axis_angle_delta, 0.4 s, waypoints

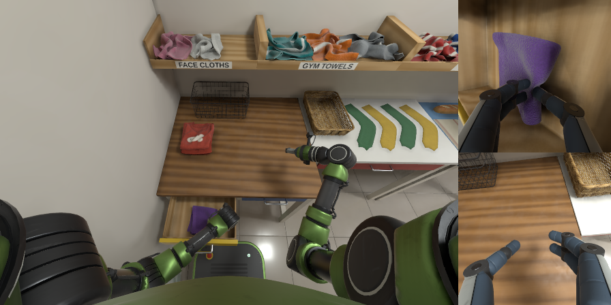R 553 -316 961, 64 -2 -77, -2 -100 0, 46, tips 0 -32 145, 12 31 147, -12 31 147. L 281 82 677, 8 60 -79, 3 -80 -60, 4, tips 0 4 144, 12 -15 147, -12 -17 146. Base. Head 0 57. Camera 102 -1 1639, 54 0 -84, 0 -100 0

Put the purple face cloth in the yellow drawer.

right position: 0.0 0.0 0.0; gripper: 4.6; thumb: 0.0 0.0 0.0; index: 0.0 0.0 0.0; middle: 0.0 0.0 0.0
left position: 0.0 -0.5 -0.2; rotation: -0.98 0.14 -0.10 0.6; gripper: 0.0; thumb: 0.0 -2.7 -1.8; index: 0.0 2.8 -1.3; middle: 0.0 2.4 -1.1
base: 0.0 0.0 0.0
head: 0.0 -0.1
